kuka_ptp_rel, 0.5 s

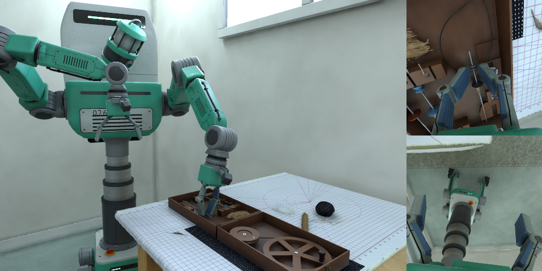R joints 121 13 74 105 118 76 -96, 400 -20 205, 0 0 -100, 0 -100 0, 116. L joints 116 -10 -9 70 37 -47 -6, 639 199 20, 6 -24 -97, 24 -94 24, 16. Torso joints 221. Camera 1375 -92 359, -92 35 -14, 36 93 1

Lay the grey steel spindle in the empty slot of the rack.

L: PTP_REL {A1 -0.10, A2 -0.01, A3 -0.04, A4 -0.26, A5 -0.06, A6 -0.23, A7 0.14}
L: GRIP(6.4)
